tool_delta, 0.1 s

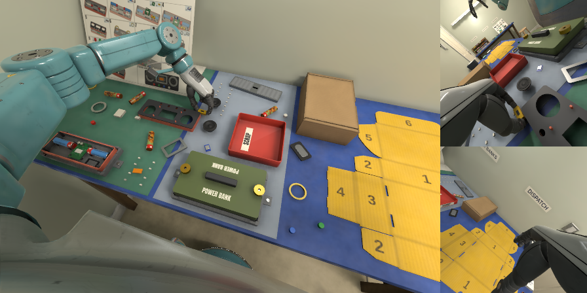R 500 157 2, 0 100 0, 31 0 95, 96, tips 15 -12 123, 21 106 124, 4 106 125. L -61 450 441, -1 100 -5, -91 1 41, 14, tips 15 -28 124, 16 -69 125, 7 -44 66. Base. Head 18 57. Camera 470, 0 84 54, 100 0 0

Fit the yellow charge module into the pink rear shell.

R500500500 L500500493500500500486t500495499i501505499m500500500 B500500500
